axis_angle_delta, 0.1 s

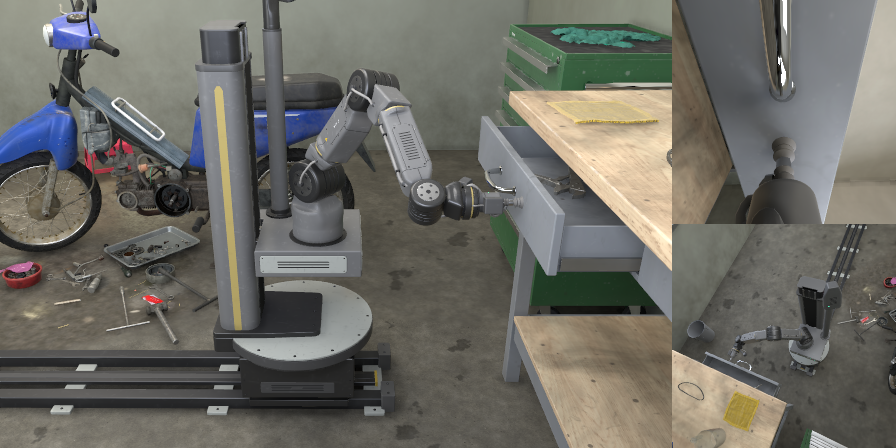R 497 -444 797, 100 0 0, 0 19 98, 40. Base. Camera 139 -1622 1282, -2 91 -41, 100 1 -1

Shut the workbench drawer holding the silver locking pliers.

position: 4.9 0.1 0.0; rotation: -0.98 -0.16 0.10 0.1
base: 0.0 0.0 0.0
